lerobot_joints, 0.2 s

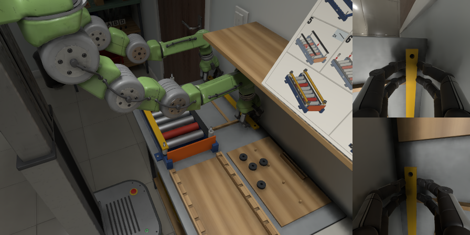R joints -7 34 10 47 151 91 -20, 685 -130 26, 25 0 -97, -97 0 -25, 19, tips 18 -18 146, 18 18 147, -18 17 146, -18 -18 146. L joints 0 32 11 48 27 -92 -153, 685 197 27, 25 0 -97, 97 0 25, 19, tips 18 18 146, 18 -17 146, -18 -17 146, -18 18 146. Torso joints 771. Base. Camera 118 -758 799, 25 69 -68, 92 -39 -5
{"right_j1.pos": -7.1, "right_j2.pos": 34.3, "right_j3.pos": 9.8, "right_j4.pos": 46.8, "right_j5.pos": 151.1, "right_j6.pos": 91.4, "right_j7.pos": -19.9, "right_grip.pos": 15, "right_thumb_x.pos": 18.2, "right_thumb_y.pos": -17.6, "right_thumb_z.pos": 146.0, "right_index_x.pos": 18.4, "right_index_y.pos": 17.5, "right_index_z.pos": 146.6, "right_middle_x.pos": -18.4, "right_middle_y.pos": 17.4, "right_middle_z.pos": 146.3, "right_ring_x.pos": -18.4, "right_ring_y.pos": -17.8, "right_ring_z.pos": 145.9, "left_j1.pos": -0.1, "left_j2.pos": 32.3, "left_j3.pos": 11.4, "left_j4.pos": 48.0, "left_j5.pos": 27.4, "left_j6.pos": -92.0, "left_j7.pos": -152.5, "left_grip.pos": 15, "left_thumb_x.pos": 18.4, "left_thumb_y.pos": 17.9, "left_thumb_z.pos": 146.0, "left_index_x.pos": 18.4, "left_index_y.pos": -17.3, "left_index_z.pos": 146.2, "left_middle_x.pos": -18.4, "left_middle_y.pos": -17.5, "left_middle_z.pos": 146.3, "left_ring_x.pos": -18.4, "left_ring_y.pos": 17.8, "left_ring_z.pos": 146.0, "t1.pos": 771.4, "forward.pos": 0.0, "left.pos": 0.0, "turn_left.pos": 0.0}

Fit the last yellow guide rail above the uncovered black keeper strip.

{"right_j1.pos": -7.3, "right_j2.pos": 28.8, "right_j3.pos": 14.1, "right_j4.pos": 52.6, "right_j5.pos": 148.6, "right_j6.pos": 97.3, "right_j7.pos": -22.3, "right_grip.pos": 4, "right_thumb_x.pos": 18.2, "right_thumb_y.pos": -4.8, "right_thumb_z.pos": 140.8, "right_index_x.pos": 18.4, "right_index_y.pos": -3.0, "right_index_z.pos": 137.9, "right_middle_x.pos": -18.4, "right_middle_y.pos": -1.3, "right_middle_z.pos": 138.2, "right_ring_x.pos": -18.4, "right_ring_y.pos": 1.0, "right_ring_z.pos": 138.4, "left_j1.pos": -0.1, "left_j2.pos": 27.1, "left_j3.pos": 15.7, "left_j4.pos": 53.4, "left_j5.pos": 29.8, "left_j6.pos": -97.6, "left_j7.pos": -150.2, "left_grip.pos": 4, "left_thumb_x.pos": 18.4, "left_thumb_y.pos": 5.3, "left_thumb_z.pos": 141.0, "left_index_x.pos": 18.4, "left_index_y.pos": 2.9, "left_index_z.pos": 138.0, "left_middle_x.pos": -18.4, "left_middle_y.pos": 2.2, "left_middle_z.pos": 138.0, "left_ring_x.pos": -18.4, "left_ring_y.pos": -1.0, "left_ring_z.pos": 138.7, "t1.pos": 771.4, "forward.pos": 0.0, "left.pos": 0.0, "turn_left.pos": 0.0}
